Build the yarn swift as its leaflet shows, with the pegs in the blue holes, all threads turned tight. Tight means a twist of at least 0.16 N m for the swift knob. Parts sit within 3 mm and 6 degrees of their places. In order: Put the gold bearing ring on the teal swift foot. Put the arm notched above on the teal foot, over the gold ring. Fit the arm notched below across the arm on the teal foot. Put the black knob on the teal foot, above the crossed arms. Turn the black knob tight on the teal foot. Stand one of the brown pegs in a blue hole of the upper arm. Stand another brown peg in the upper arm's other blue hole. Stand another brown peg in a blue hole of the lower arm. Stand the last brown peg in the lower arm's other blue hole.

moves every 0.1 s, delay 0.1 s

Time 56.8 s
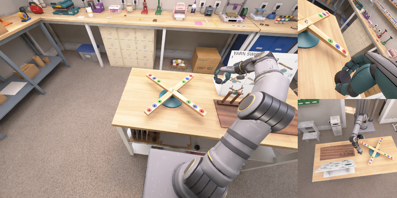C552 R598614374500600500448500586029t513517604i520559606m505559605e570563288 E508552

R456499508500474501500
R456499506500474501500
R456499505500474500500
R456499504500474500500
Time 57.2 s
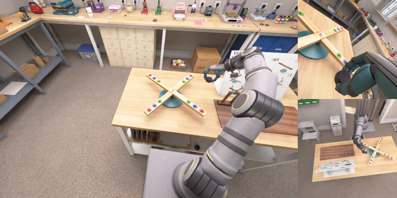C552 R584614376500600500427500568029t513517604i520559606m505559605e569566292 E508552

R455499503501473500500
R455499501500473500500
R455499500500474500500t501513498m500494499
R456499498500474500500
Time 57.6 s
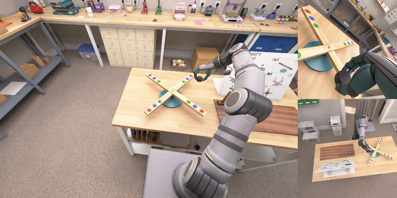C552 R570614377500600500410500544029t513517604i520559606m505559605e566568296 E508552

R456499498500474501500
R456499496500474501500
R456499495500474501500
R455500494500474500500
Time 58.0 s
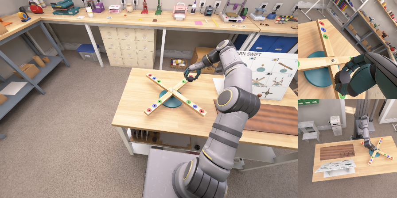C552 R556614377500600500402500517029t513517604i520559606m505560606e562570300 E508552

R456502493500474500500
R457507493500474500500
R461511494500475500500
R470514495500478500500
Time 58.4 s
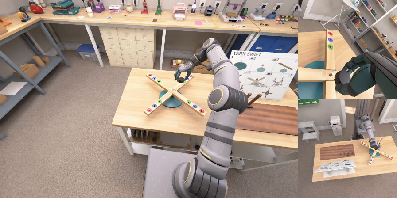C552 R542614375500600500401500489029t513517604i520559606m505560606e557572304 E508552

R481515497500483500500
R490511498
R496507499
R499502499500498501500
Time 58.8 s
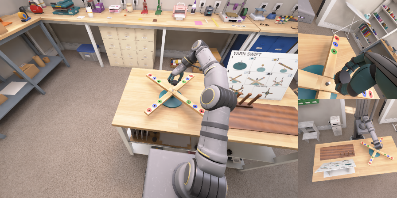C552 R534619374500600500405500469029t513517604i520559606m505560606e553576307 E508552

hold
hold
R501500500500500500500
R501501500500499500500
R501508500500496499500
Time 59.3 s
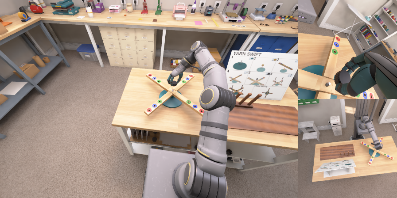C552 R534620374499600500406499467029t513517604i520559606m505560606e553576307 E508552

R501516500500492499500
R501523499500488499500
R501525499500487500500
R501522499500489500500
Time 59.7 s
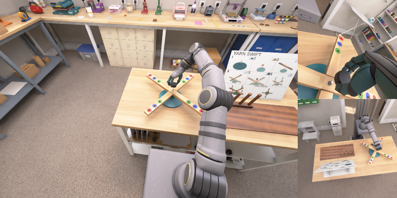C552 R534623374500600500408500461029t513517604i520559606m505560606e553579309 E508552

R501518499500492500500
R501514499
R501511499
R501510500
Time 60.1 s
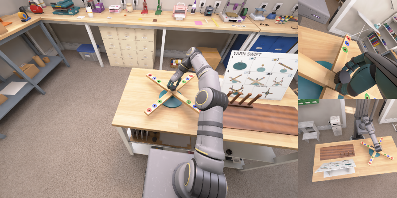C552 R534630374500600500412500452029t513517604i520559606m505560606e552582311 E508552

R501509500500502500500
R500506500500508500500
R501503500500519500500
R500501500500537500500
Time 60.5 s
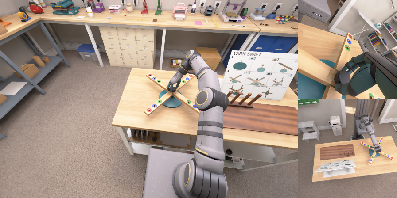C552 R534633374500600500412500453029t513517604i520559606m505559606e553582311 E508552

R500500500500555500500
R500500500500568500500t500515497i498492498m500493498
R501501500500574500500t500514497i498493498m500494498
R501501500500576500500
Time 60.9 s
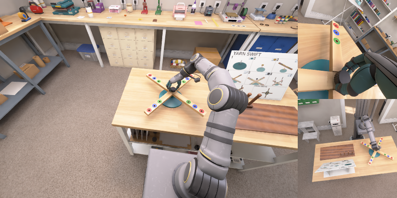C552 R534633374500600500400500500029t513517605i520558605m506559606e557568301 E508552

R502501499500577500500t500517496i499493498m500494498
R502501499500576500500t501519496i499492498m500493498
R503502499500575500500t502521495m500492497
R503501499501568500500t504520495
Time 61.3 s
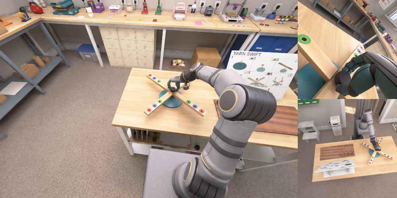C552 R534633374501600499432501573029t511517604i520558605m506559605e551553286 E508552

R502501499501560500500i499491497
R501501500501554500500t504517495i498489497m499489496
R501501500501552500500
R501501500501553499500
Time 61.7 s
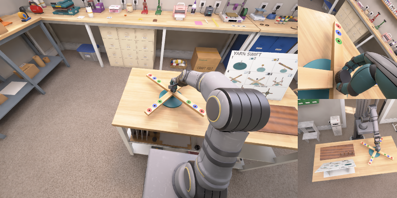C552 R534633374500600499495501600028t512519604i520560605m506561605e538548280 E508552

R501501500501555498500e438514502
R502500500500562498500
R502499500500569497500
R501499499500574497500
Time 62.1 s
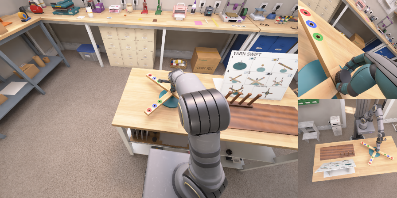C552 R534634374497600499551502586029t513519604i520560605m506560605e520551280 E508552

R501499499500576497500
R500499499500577497500m499491498
R500500499499575498500
R499500498499565498500
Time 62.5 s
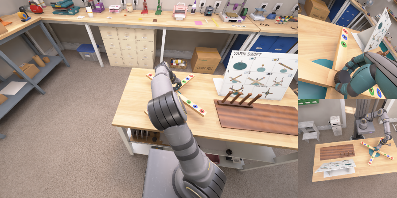C552 R535633374498600500597501523029t514517604i520558605m506559605e506564290 E508552

R499501498499552499500
R499500498499533500500
Rt501513498i499493499m500494499
R499500498499507500500t501514497m500493498
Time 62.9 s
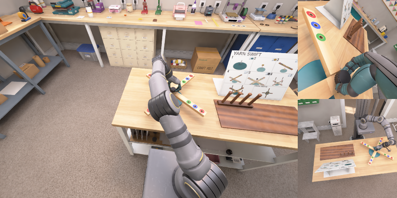C552 R535633374500600501592500462029t513518604i520558605m505559605e508578303 E508552

Rt500516497i499491498
Rt500518496i499490497m500491497
Ri499489497
Rt500514497i499492498m500493498
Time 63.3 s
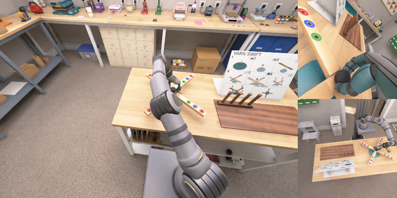C552 R534633374500600500590500456029t514518604i520559605m506559606e509580304 E508552

R500500499t500505499i499498499m500498499
R500499499500498501500t500499500i500501500m500501500
R500499499500491501500t500499500i500502500m500501500
R500499499500481500500t500498500i500502500m500502500
R500499500500462500500t500498500i499502500m500502500
R501499500500444500500t499494500i499506500m499506500
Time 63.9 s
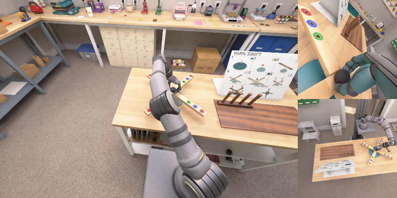C552 R534633373500600500593500462033t514516605i520562605m506561606e508578303 E508552

R501500500500432500500t499496500
R501500499500426500500i500504500
R500501499500423500500t499500500
R499501498500423500500
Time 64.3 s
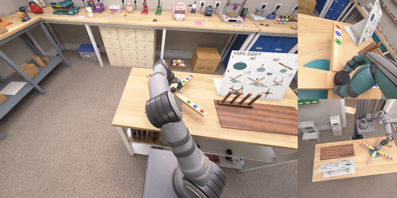C552 R535633374499600500597501525043t514512604i519567605m505567606e506564290 E508552

R498502498500428500500i500499500
R499501499501433500500
R499499500502439500500m500499500
R501497501502444500500
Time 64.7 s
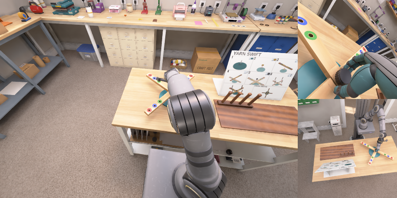C552 R534634373499600498550502587043t513512605i520567605m505567606e520551281 E508552

R502495501502448500500
R502495502502449500500
R502496502501445501500
R501496503501440502500
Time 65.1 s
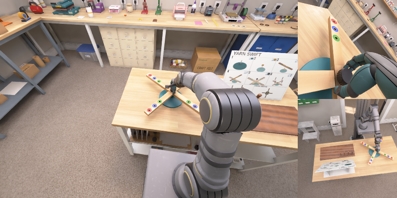C552 R534634373501600498493502600042t513512605i520566605m505566606e537548280 E508552

R500496503501433503500
R500495503501428504500
R501496502501424504500
R502497501500423504500e526547547
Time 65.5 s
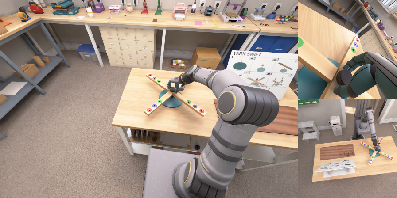C552 R534634373503600499432503573042t513512605i520566605m505566606e551553286 E508552

R503499501500423503500
R503500500500425502500t500502500i500498500m500497500
R502501499500434501500t500505500i500495500m500494500
R502501498499448500500
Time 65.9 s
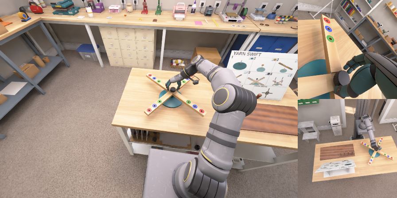C552 R534633374500600501400500499041t513512605i520566605m505566606e557569301 E508552

R502500498499472500500t500505500i500495500m500494500
R501500499499498500500t500504500i500495500m500494500
R501499499500527500500t500499500i500495500m500499500
R501499500500551500500t500501500i501500500m500498499
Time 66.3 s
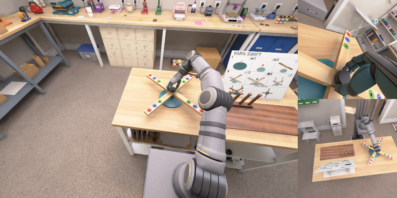C552 R534633374500600500409500459032t513516605i520560605m505560606e554580309 E508552

R501499499500566500500t500508498i500498499m500496498
R501500499500574500500t501516496i499494498m500492497
R501500499500577501500t503521495i499491498m500491497
R501500498500578501500m500491497
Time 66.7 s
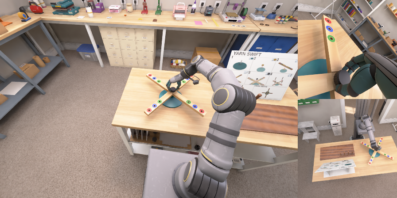C552 R534633374501600500401501517030t511516604i520559605m505558605e558565297 E508552

R502500498500578501500t504521495
R502500498500576500500t505520495
R501500498500570500500
R500500498501562500500i498491498m500490497
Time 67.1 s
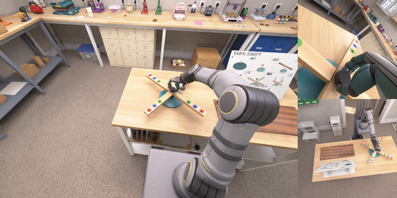C552 R534634374501600499446502584028t511518604i520559605m505559605e549551284 E508552

R499500498502555501500
R499500499502553501500
R499500499501553500500
R499500499501556499500
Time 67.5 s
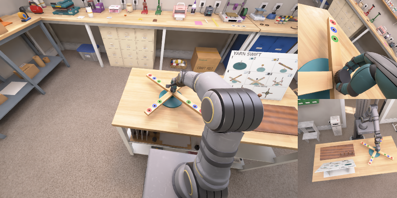C552 R535634374500600499506501600028t512519604i520560605m505559605e534548280 E508552

R499499500501562498500e437521507
R499498500501569498500
R499498500501574498500
R499498500501576498500
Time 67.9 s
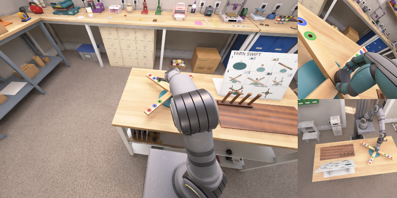C552 R535634374499600498564502577028t514519604i520560605m506559605e516553282 E508552

R499499500501577498500
R499499500501576498500t502515497i499492498m499492498
R499500500500567499500t501506499i500497499m500497499
R499500500500554499500t501500500i500501500m500501500
